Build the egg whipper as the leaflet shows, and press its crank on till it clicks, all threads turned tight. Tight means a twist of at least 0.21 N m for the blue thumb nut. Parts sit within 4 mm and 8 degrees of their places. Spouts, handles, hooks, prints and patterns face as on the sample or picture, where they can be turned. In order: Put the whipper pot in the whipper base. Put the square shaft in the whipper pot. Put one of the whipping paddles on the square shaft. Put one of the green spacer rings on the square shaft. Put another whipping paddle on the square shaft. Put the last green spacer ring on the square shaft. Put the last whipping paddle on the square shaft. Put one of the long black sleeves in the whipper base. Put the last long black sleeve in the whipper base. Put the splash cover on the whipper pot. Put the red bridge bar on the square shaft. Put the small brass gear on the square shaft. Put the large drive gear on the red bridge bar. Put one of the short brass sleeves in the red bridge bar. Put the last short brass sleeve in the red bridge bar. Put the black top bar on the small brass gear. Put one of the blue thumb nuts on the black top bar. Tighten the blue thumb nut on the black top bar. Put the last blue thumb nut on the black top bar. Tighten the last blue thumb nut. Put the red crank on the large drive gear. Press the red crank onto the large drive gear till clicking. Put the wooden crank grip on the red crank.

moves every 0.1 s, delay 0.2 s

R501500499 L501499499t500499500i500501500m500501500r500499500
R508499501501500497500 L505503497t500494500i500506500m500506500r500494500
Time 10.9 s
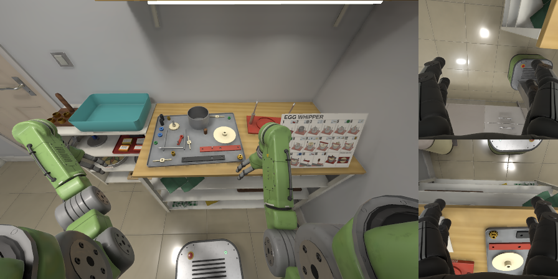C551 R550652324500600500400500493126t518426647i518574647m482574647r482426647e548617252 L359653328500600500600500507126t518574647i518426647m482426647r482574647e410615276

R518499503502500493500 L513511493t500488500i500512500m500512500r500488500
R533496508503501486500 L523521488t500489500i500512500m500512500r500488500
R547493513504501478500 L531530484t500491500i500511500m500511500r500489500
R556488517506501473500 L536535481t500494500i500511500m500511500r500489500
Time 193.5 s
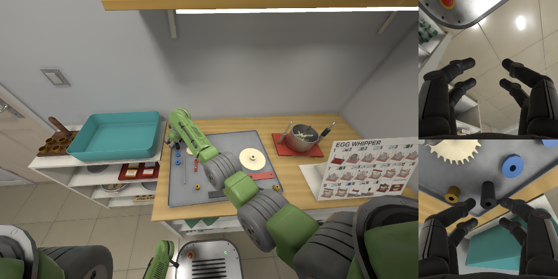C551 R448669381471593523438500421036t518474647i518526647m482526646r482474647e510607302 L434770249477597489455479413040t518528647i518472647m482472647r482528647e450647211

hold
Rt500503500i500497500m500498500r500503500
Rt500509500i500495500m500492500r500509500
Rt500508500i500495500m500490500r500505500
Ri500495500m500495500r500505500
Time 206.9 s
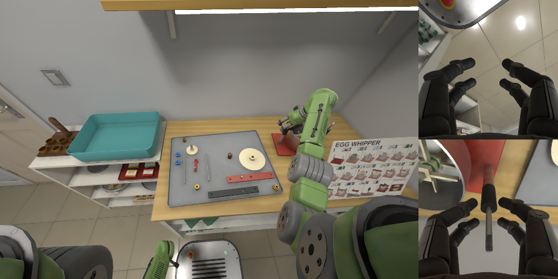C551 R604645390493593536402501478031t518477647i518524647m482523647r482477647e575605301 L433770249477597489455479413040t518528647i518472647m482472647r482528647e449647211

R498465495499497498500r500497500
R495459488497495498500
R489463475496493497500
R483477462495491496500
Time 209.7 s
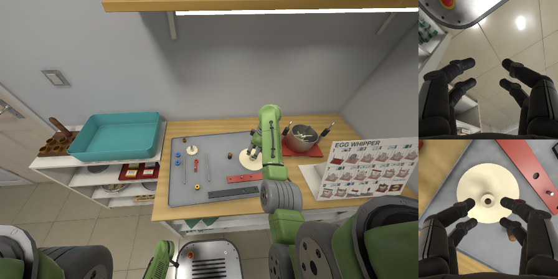C551 R559663359500600500439500421038t518473647i518527647m482527647r482473647e551615285 L433771249477597489455479413040t518528647i518472647m482472647r482528647e450647212

R500527499
R500521499
R500513499
R500506499
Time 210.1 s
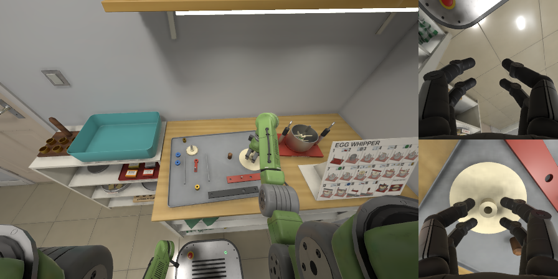C551 R559673360500600500439500421038t518473647i518527647m482527647r482473647e551620283 L433771249477597489455479413040t518528647i518472647m482472647r482528647e450647212

hold
hold
Rt500504500i500496500m500497500r500503500
Rt500509500i500491500m500492500r500509500
Rt500513500i500487500m500488500r500512500
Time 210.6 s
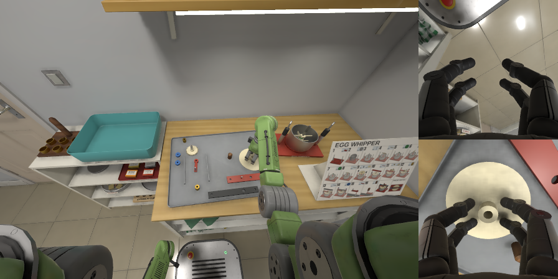C551 R559675360500600500439500421037t518473647i518526647m482527647r482473647e551621283 L433771249477597489455479413040t518528647i518472647m482472647r482528647e450647212

Rt500512500i500488500m500488500r500512500
Rt500503499i500495498m500496499r500504499
Rt500508497i500488495m500489496r500511496
Rt500502500i500498500m500497500r500503500
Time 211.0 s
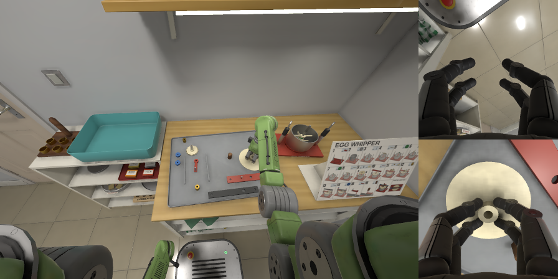C551 R559675360500600500439500421011t518486647i518514647m482515647r482485647e551621283 L433771249477597489455479413040t518528647i518472647m482472647r482528647e450647212

Rt500505499i500495499m500495499r500505499
R500498499t500506498i500491497m500492497r500509497
R500494499t500509496i500486494m500487494r500513494
R500486499t500509496
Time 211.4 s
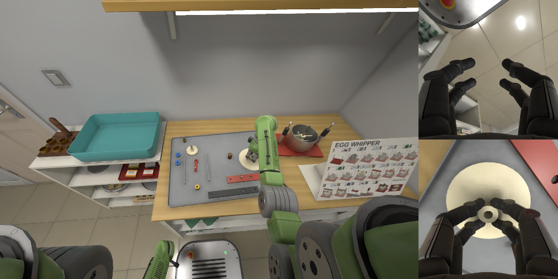C551 R559675360500600500439500421006t518489646i518511646m482512646r482488646e551621283 L433771249477597489455479413040t518528647i518472647m482472647r482528647e450647212

R500473499
R499470499r500512495
R499497499t500509496i500486494m500487495r500513494
R500525499t500511495i500485492m500485493r500515493
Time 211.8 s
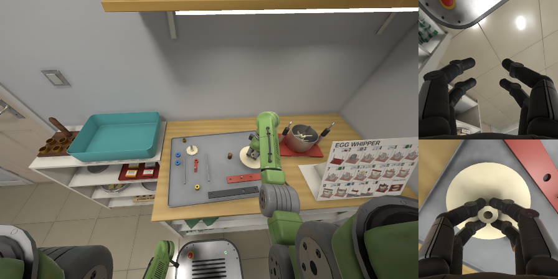C551 R559666360500600501438501421004t518489646i518509645m482511645r482489645e551617284 L433771249477597489455479413040t518528647i518472647m482472647r482528647e450647212

R501513499i500484492m500484493r500516493
R501480500
R500469499
R499478497
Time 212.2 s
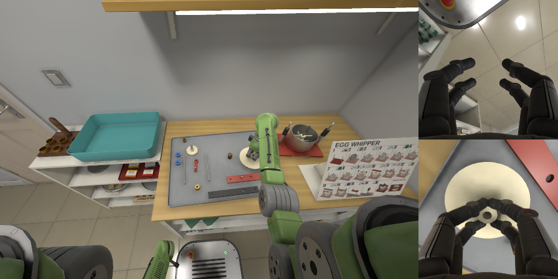C551 R559668360500600501439500421000t519493644i518507644m482510645r482489645e551618283 L433771249477597489455479413040t518528647i518472647m482472647r482528647e449647211

R499489498
hold
hold
hold
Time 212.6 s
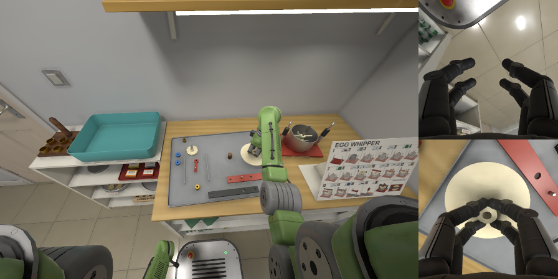C551 R559662360500600501439501421000t519493644i518507644m482510645r482489645e551615284 L434771249477597489455479413040t518528647i518472647m482472647r482528647e450647212

hold
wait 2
R501499499
hold
hold
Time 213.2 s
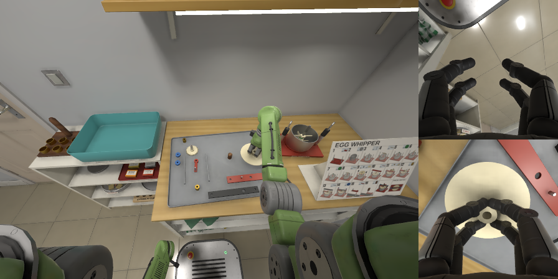C551 R559662360500600500439500421000t519493644i518507644m482510645r482489645e551615284 L433771249477597489455479413040t518528647i518472647m482472647r482528647e450647212

hold
R500492498
R500483498
R500471499
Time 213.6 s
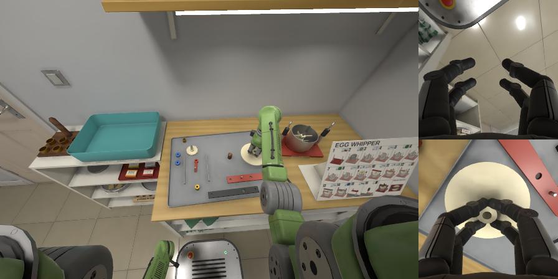C551 R559662359500600500439500421000t519493644i518507644m482510645r482489645e551615284 L433771249477597489455479413040t518528647i518472647m482472647r482528647e450647212

R499467499
hold
R500496499
R500500499
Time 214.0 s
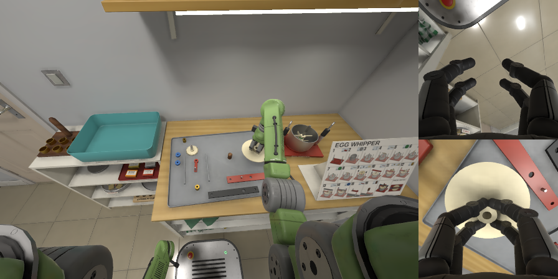C551 R559651360500600501439501421000t519493644i518507644m482510645r482489645e551609285 L433771249477597489455479413040t518528647i518472647m482472647r482528647e450647212

R500493499
R500492499
hold
hold
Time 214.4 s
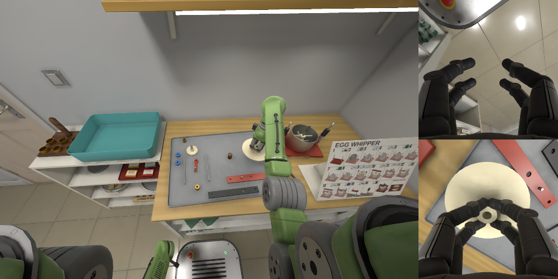C551 R559650359500600501439501421000t519493644i518507644m482510645r482489645e551608285 L433771249477597489455479413040t518528647i518472647m482472647r482528647e450647212

hold
B500496500
B500485500
B500470501
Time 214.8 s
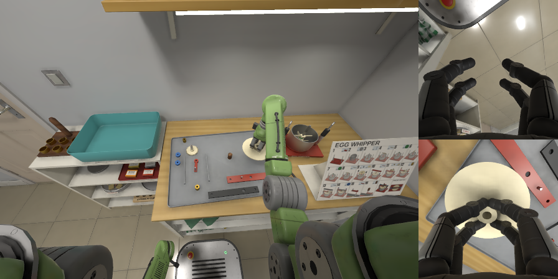C551 R560650359500600500439501421000t519493644i518507644m482510645r482489645e552608285 L434771249477597489455479413040t518528647i518472647m482472647r482528647e450647212

R505500499500500501500 B500457501
B500450501
B500451500
B500459501
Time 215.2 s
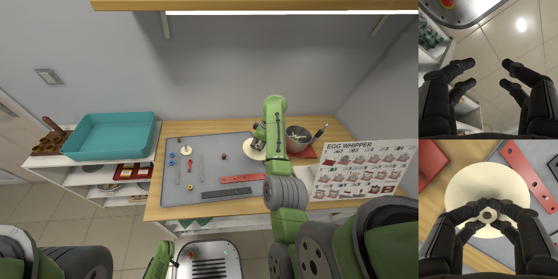C551 R561650359500600500438500421000t519493644i518507644m482510645r482489645e553608285 L435771249477597489455479413040t518528647i518472647m482472647r482528647e451647212

B500473501
hold
hold
hold
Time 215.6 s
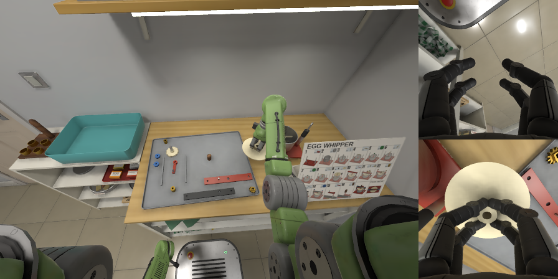C551 R557650359499600500439500421000t519493644i518507644m482510645r482489645e548607285 L431770249476596489455479413040t518528647i518472647m482472647r482528647e447647212

hold
hold
hold
hold
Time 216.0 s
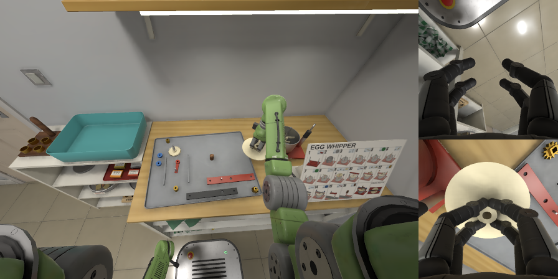C551 R560650359500600500439500421000t519493644i518507644m482510645r482489645e553608285 L435771249477597489455479413040t518528647i518472647m482472647r482528647e451647212

hold
hold
hold
hold
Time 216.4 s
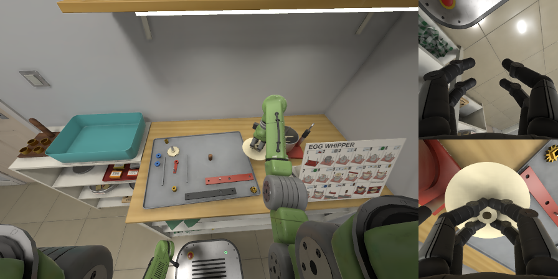C551 R559650359500600500439500421000t519493644i518507644m482510645r482489645e551608285 L433771249477597489455479413040t518528647i518472647m482472647r482528647e449647212

R500497499 L500497500
R501491499e500491500 L500491500e500492500
R501483499e500483500 L500484499e500483501
R500475499e500477500 L500477500e500477500
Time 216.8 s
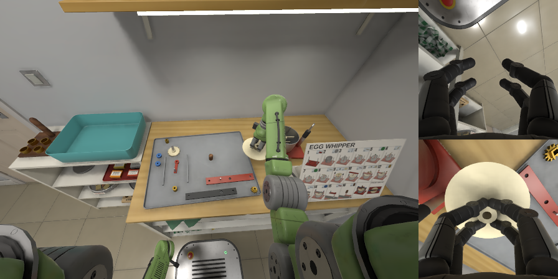C551 R559649359500600500439500421000t519493644i518507644m482510645r482489645e552607285 L433770249477597489455479413040t518528647i518472647m482472647r482528647e450647211

R499471498e500474501 L500472500e500476495
R499473499e500476501 L500474500e500477496
R500476499e500478501 L500477499e500478499
R500478499e500478500 L500479499e500479501
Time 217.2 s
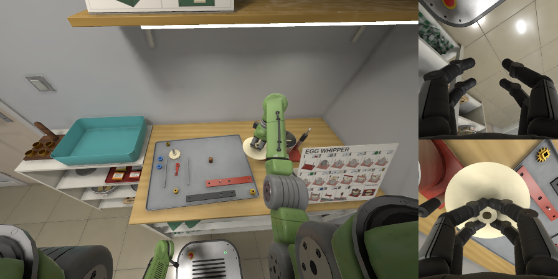C551 R560648359500600500439500421000t519493644i518507644m482510645r482489645e552606285 L434769249477597489455479413040t518528647i518472647m482472647r482528647e450647210

R500479499e500479500 L500479499e500479501
R500479499e500479500 L500480500e500479501
R500480499e500480500 L500481500e500480503
R500485499e500484500 L500486499e500482507
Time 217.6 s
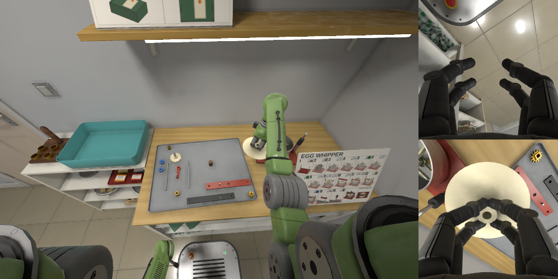C551 R559648359500600500439500421000t519493644i518507644m482510645r482489645e552606285 L433769249477597489455479413040t518528647i518472647m482472647r482528647e450647210

hold
hold
hold
hold
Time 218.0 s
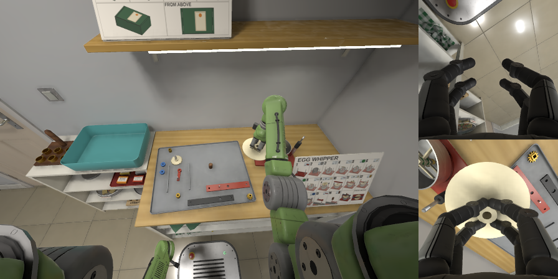C551 R560650360500600500439500421000t519493644i518507644m482510645r482489645e552608285 L434771249477597489455479413040t518528647i518472647m482472647r482528647e450647212

hold
R500489498502501500500
R500478498505501500500
R504464499510502499500
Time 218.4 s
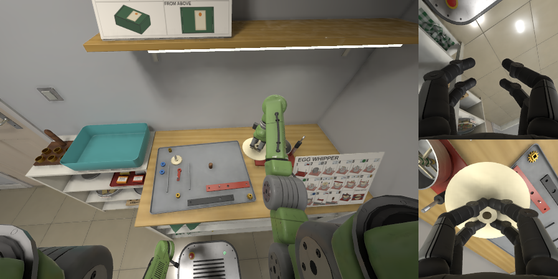C551 R560649359500600501438501421000t519493644i518507644m482510645r482489645e552607285 L434771249477597489455479413040t518528647i518472647m482472647r482528647e450647212

R510458502513504498500
R524467510513506498500e507502500 Le500500500
R538484517512507498500
R546502521510509498500
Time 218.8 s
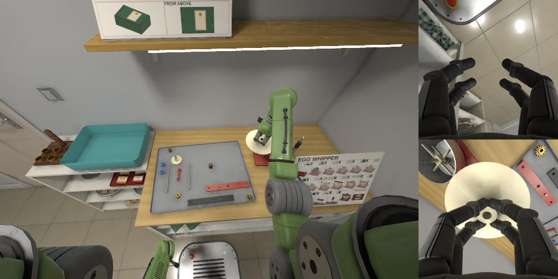C551 R565634362502598517434515426000t519493644i518507644m482510645r482489645e553606283 L434771249477597489455479413040t518528647i518472647m482472647r482528647e450647212

R544511521507511499500
R527509513504512501500
R510502504502512502500
R508503503499512503500 L499500499
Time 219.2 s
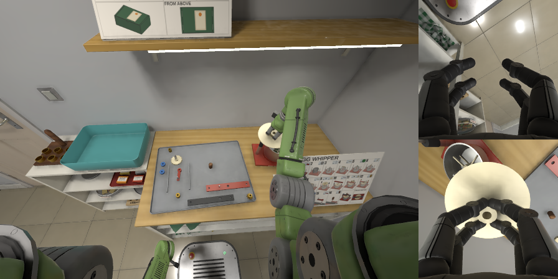C551 R580637370506596526424522438000t519493644i518507644m482510645r482489645e558610286 L433771249477597489455479413040t518528647i518472647m482472647r482528647e449647211

R518508508495511503500
R531516516491509504500
R539521521489507504500
R540521521489505504500
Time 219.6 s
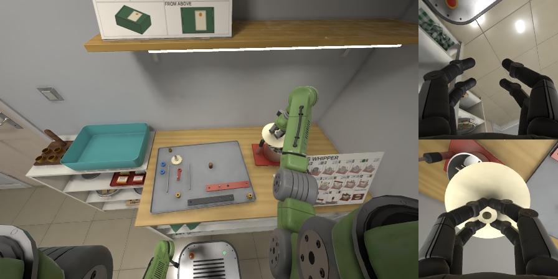C551 R588640374505598519415514449000t519493644i518507644m482510645r482489645e564606294 L434771250477597489455479413040t518528647i518472647m482472647r482528647e450647213

R535518518490504504500
R526512512493502502500
R515505506496501501500t499506497i500488494m500488494r500515493
R506501501
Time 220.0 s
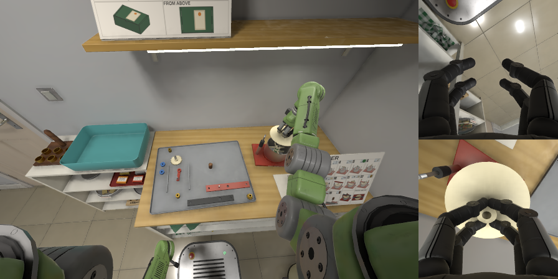C551 R602649381500600503412501453000t520494644i518506644m482508644r482489645e572596307 L433771249477597489455479413040t518528647i518472647m482472647r482528647e449647211

Ri500489495m500489495r500514494
hold
hold
hold
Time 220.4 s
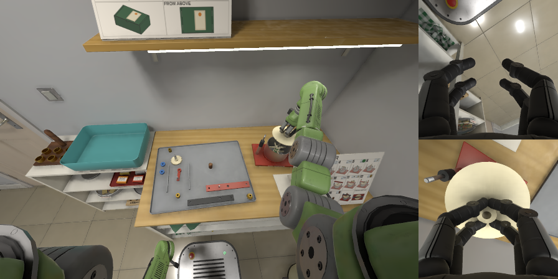C551 R604649382499600502411501454000t520494644i518506644m482509644r482489645e575594310 L433771249477597489455479413040t518528647i518472647m482472647r482528647e450647212

hold
R499499499
R499498499
R499498499
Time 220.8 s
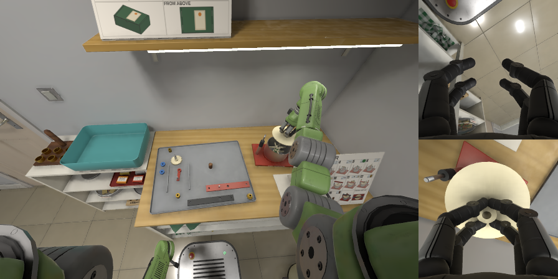C551 R604650382499600502411501454000t520494644i518506644m482509644r482489645e574594309 L433771249477597489455479413040t518528647i518472647m482472647r482528647e449647211

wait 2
R499502499
R498506499
R498512499500500499500
R498515499
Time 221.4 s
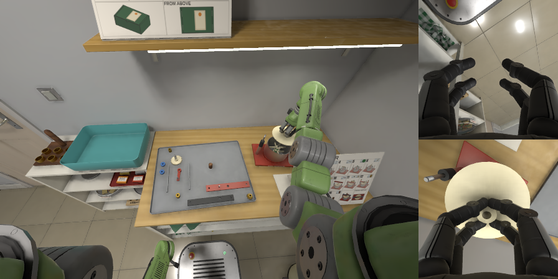C551 R604651382500600502411501454000t520494644i518506644m482509644r482489645e574595309 L433771249477597489455479413040t518528647i518472647m482472647r482528647e449647211

R498515498
R499511498
R499509499
R499507499
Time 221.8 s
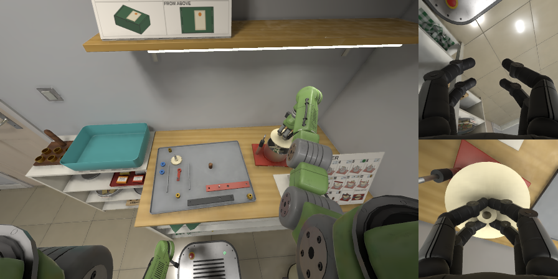C551 R604657382500600502411501454000t520494644i518506644m482509644r482489645e574598309 L433771249477597489455479413040t518528647i518472647m482472647r482528647e449647211

R499503499
Rt499505498i500490495r500513494
hold
hold
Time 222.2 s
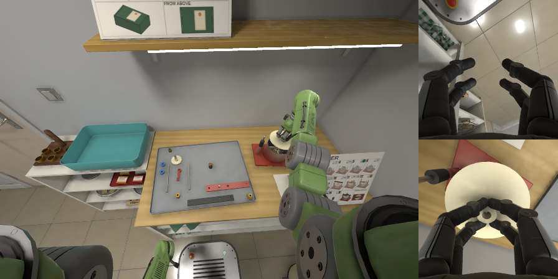C551 R604660382500600502411501454000t520494644i518506644m482509644r482489645e574599309 L433771249477597489455479413040t518528647i518472647m482472647r482528647e449647211

hold
Rt499504498i500491496m500491496r500512495
R499498498i500492496r500511495
Rt499503498m500492496
Ri500493497m500492497
Ri500492496m500492496
Rt499506497i500489494m500488494r500515493
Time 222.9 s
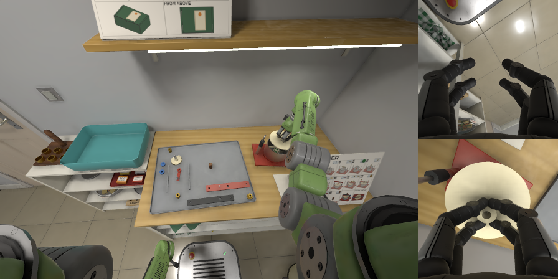C551 R604660382500600502411501454000t520493644i518506644m482509644r482489645e574599309 L433771249477597489455479413040t518528647i518472647m482472647r482528647e449647211

R499499499t499507497i500487494m500486494r500516493
R499506499
R499515499m500487494
R499524499
R500525500t499506497i500489494m500488494r500515493
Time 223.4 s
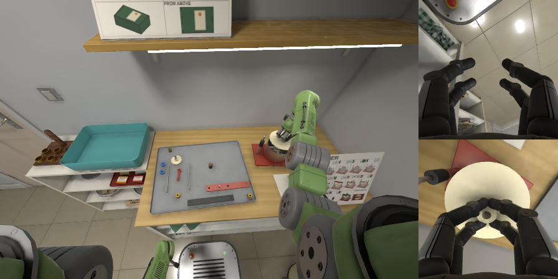C551 R604662382500600502411501454000t520493644i518506644m482508644r482489645e574601309 L433771249477597489455479413040t518528647i518472647m482472647r482528647e449647211

R499510499i500490495m500489495r500514494
R499489498t499505497m500490495r500513494
R499474498t499505498
R499475497i500491496
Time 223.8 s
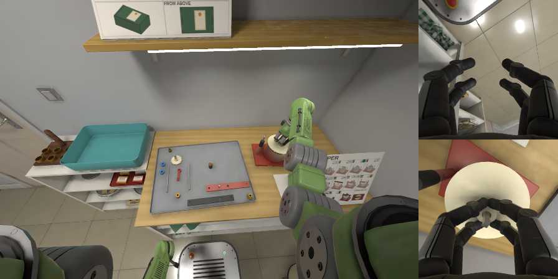C551 R604668382500600502411501454000t520493644i518506644m482508644r482489645e574602309 L433771249477597489455479413040t518528647i518472647m482472647r482528647e449647211

R499494498i500490495m500489495r500514494
R499516499
R499524500
R499519501t499504498i500491496m500491496r500512495
